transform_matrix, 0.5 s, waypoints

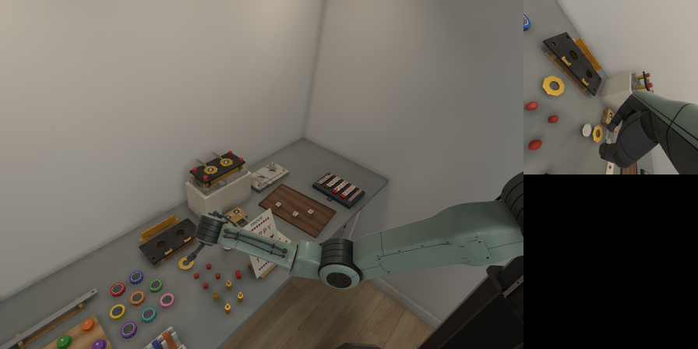R 703 -275 137, -39 -26 -88, 57 -82 -1, 15, tips 20 32 148, 20 80 150, 8 52 89, -14 49 79. Base. Camera 572 367 931, 1 -79 -62, -100 -6 5
matrix: 0.724 0.571 -0.387 0.703 0.509 -0.821 -0.259 -0.275 -0.466 -0.009 -0.885 0.137; gripper: 0.015; thumb: 0.020 0.032 0.148; index: 0.020 0.080 0.150; middle: 0.008 0.052 0.089; ring: -0.014 0.049 0.079
base: 0.000 0.000 0.000

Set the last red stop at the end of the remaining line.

matrix: 0.769 0.458 -0.446 0.650 0.398 -0.889 -0.227 -0.207 -0.501 -0.003 -0.866 0.086; gripper: 0.014; thumb: 0.020 0.033 0.148; ring: -0.014 0.049 0.080
